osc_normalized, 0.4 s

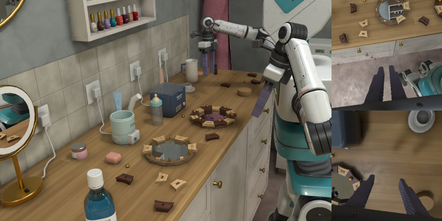R 452 -453 163, -4 9 -100, -39 -92 -7, 62. L 227 299 270, 32 -9 -94, -28 -96 0, 14. Base. Camera 276 1338 715, 21 -90 -39, -98 -21 -5

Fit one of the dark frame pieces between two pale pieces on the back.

[-0.186, -0.552, -0.169, -0.008, 0.055, -0.071, 0.03, 0.000, 0.000, 0.000, 0.000, 0.000, 0.000, 0.78, 0.000, 0.000, 0.000]
